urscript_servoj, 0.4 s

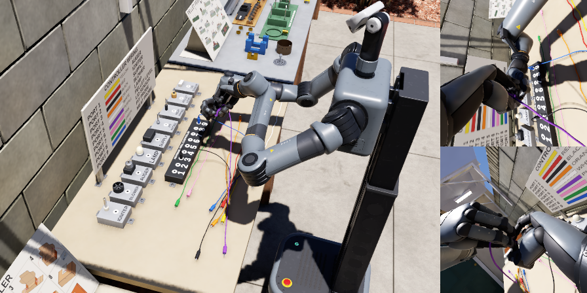R joints 28 14 -10 76 116 -75 -1, 545 26 223, -60 80 4, 78 58 23, 0, tips 16 35 107, 25 56 110, 6 45 64, -14 43 56. L joints 52 43 -60 126 24 -82 21, 538 11 242, 42 33 -84, -60 80 1, 6, tips 17 -35 123, 25 -58 124, 6 -57 125, -13 -40 63. Torso joints 743. Base. Camera 111 1420 1361, 21 -72 -66, -95 -31 3
servoj([0.4893, 0.2382, -0.1690, 1.3299, 2.0231, -1.3043, -0.0119]) # right
rq_move(255) # right
set_thumb([0.016, 0.035, 0.107]) # right
set_index([0.025, 0.056, 0.110]) # right
set_middle([0.006, 0.045, 0.064]) # right
set_ring([-0.014, 0.043, 0.056]) # right
servoj([0.9100, 0.7431, -1.0483, 2.1992, 0.4258, -1.4369, 0.3660]) # left
rq_move(239) # left
set_thumb([0.017, -0.035, 0.123]) # left
set_index([0.025, -0.058, 0.124]) # left
set_middle([0.006, -0.057, 0.125]) # left
set_ring([-0.013, -0.040, 0.063]) # left
set_torso([0.743])
set_base([0.000, 0.000, 0.0000])

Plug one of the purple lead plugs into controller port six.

servoj([0.4887, 0.2388, -0.1691, 1.3317, 2.0224, -1.3031, -0.0106]) # right
set_thumb([0.019, 0.044, 0.103]) # right
set_index([0.024, 0.045, 0.103]) # right
set_ring([-0.013, 0.043, 0.057]) # right
servoj([0.9090, 0.7437, -1.0484, 2.1992, 0.4251, -1.4367, 0.3666]) # left
rq_move(255) # left
set_thumb([0.018, -0.049, 0.119]) # left
set_index([0.025, -0.052, 0.122]) # left
set_middle([0.006, -0.050, 0.122]) # left
set_ring([-0.013, -0.041, 0.060]) # left
